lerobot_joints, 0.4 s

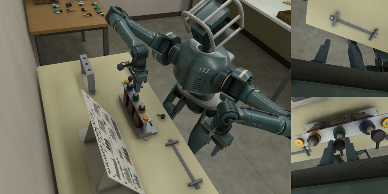R joints 132 46 -111 124 -61 84 96, 338 -160 208, 1 0 -100, -42 -91 0, 25. L joints 118 63 -96 109 109 -103 31, 399 291 231, 0 -1 -100, -30 -95 0, 44. Torso joints 293. Base. Camera 1009 407 995, -58 -43 -69, -67 74 9
{"right_j1.pos": 132.3, "right_j2.pos": 45.7, "right_j3.pos": -110.9, "right_j4.pos": 124.0, "right_j5.pos": -60.6, "right_j6.pos": 83.7, "right_j7.pos": 96.3, "right_grip.pos": 22, "left_j1.pos": 118.1, "left_j2.pos": 62.7, "left_j3.pos": -95.9, "left_j4.pos": 109.3, "left_j5.pos": 108.9, "left_j6.pos": -103.3, "left_j7.pos": 31.0, "left_grip.pos": 40, "t1.pos": 293.4, "forward.pos": 0.0, "left.pos": 0.0, "turn_left.pos": 0.0}

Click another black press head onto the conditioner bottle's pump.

{"right_j1.pos": 131.6, "right_j2.pos": 45.5, "right_j3.pos": -111.4, "right_j4.pos": 124.2, "right_j5.pos": -61.1, "right_j6.pos": 83.2, "right_j7.pos": 96.4, "right_grip.pos": 0, "left_j1.pos": 118.2, "left_j2.pos": 62.4, "left_j3.pos": -95.9, "left_j4.pos": 109.0, "left_j5.pos": 109.0, "left_j6.pos": -103.5, "left_j7.pos": 30.9, "left_grip.pos": 40, "t1.pos": 292.2, "forward.pos": 0.1, "left.pos": 0.0, "turn_left.pos": 0.0}
